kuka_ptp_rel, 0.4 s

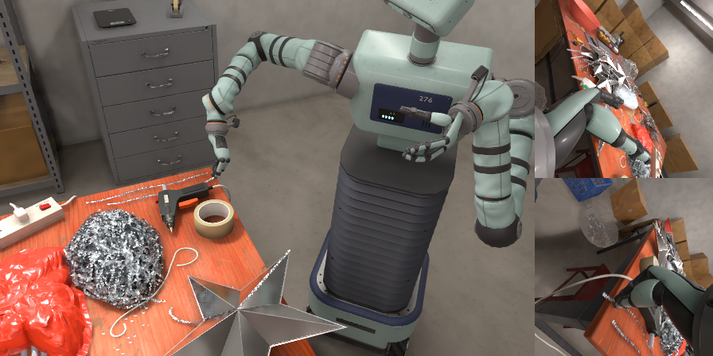R joints -46 59 38 125 103 -47 -49, 304 -477 13, 24 -24 -94, 70 71 0, 0, tips 10 35 105, 15 42 105, 5 37 59. L joints 65 15 -9 143 68 -123 173, 464 13 378, 31 -95 4, -90 -28 32, 81, tips 13 10 103, 18 -89 104, 3 -89 105. Torso joints 136. Camera 1227 24 825, -74 -27 -62, -36 93 2

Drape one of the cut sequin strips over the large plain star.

R: PTP_REL {A1 -0.89, A2 -0.65, A3 0.18, A4 1.64, A5 -1.27, A6 0.34, A7 1.00}
R: GRIP(0.3)
R: SET_thumb({thumb_x -0.6, thumb_y -8.3, thumb_z 1.7})
R: SET_index({index_x -1.6, index_y 8.1, index_z 1.5})
R: SET_middle({middle_x 0.0, middle_y 0.3, middle_z 1.4})
L: PTP_REL {A1 -0.01, A2 0.03, A3 0.04, A4 0.06, A5 0.07, A6 -0.05, A7 0.05}
